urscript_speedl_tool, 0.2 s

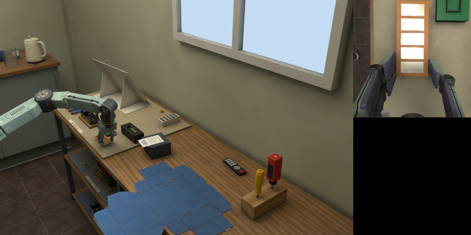R -403 941 1598, -21 93 30, 81 0 58, 51. Base. Camera 980, -1 45 89, 100 3 0

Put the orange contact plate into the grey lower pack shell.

speedl(in_tool([0.053, -0.016, -0.092, 0.01, -0.03, 0.00]), a=5)
rq_move(163)
set_base([0.000, 0.000, 0.00])
